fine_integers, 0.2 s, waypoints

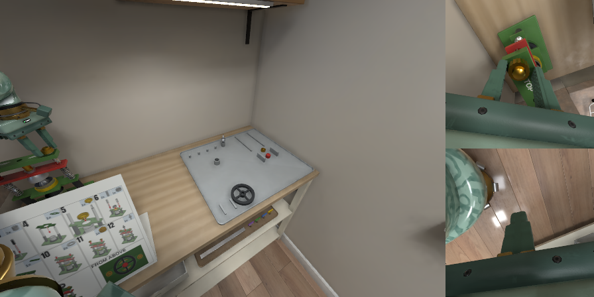R 151 -289 466, 19 -5 -98, 66 -73 17, 0. L 310 738 1100, -1 1 -100, -97 -23 1, 36. Base. Head 20 38. Camera 137 30 1416, 74 27 -61, 34 -94 0
15084,-28942,46587,28095,10957,2497,0,31022,73785,110034,24608,-19487,-259,3583,0,0,0,3483,6618

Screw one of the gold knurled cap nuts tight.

15081,-28956,46580,28097,10957,2500,0,30992,73814,109982,27158,-15760,-201,1683,-5,3,0,3479,6622
